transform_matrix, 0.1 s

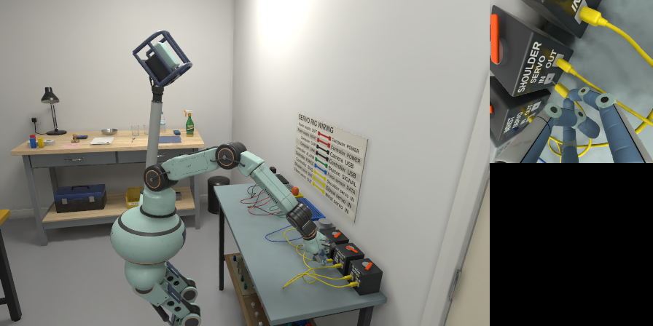R 588 -414 41, 52 0 -86, -86 1 -52, 13, tips 0 28 103, 8 -1 143, -8 0 143. Base. Camera -6 -1339 795, 25 92 -32, 97 -25 3
matrix: -0.010 -0.856 0.517 0.588 -1.000 0.013 0.001 -0.414 -0.007 -0.517 -0.856 0.041; gripper: 0.013; thumb: 0.000 0.028 0.103; index: 0.008 -0.001 0.143; middle: -0.008 0.000 0.143
base: 0.000 0.000 0.000

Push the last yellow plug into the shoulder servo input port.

matrix: -0.015 -0.853 0.521 0.596 -1.000 0.012 -0.009 -0.415 0.001 -0.521 -0.853 0.040; gripper: 0.012; thumb: 0.000 0.028 0.102; index: -0.007 -0.002 0.135; middle: 0.006 -0.002 0.135
